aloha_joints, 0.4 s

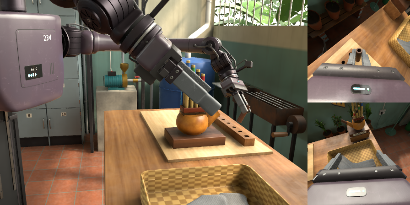R joints -32 136 34 100 -31 6 132, 669 -243 326, 74 20 -65, 26 -96 1, 110. L joints 85 50 -83 50 -57 20 -101, 720 367 144, 52 -42 -75, -36 -90 25, 17. Torso joints 674. Base. Camera 740 -691 431, -32 91 -26, 94 34 1
[1.491, 0.865, -1.442, 0.879, -0.992, 0.354, -1.770, 0.15, -0.555, 2.369, 0.586, 1.737, -0.538, 0.109, 2.297, 1.00, 0.674, 0.000, 0.000, 0.000]

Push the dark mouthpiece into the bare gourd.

[1.624, 0.736, -1.468, 0.780, -1.300, 0.187, -1.390, 0.00, -0.554, 2.369, 0.586, 1.738, -0.538, 0.109, 2.297, 1.00, 0.674, 0.000, 0.000, 0.000]
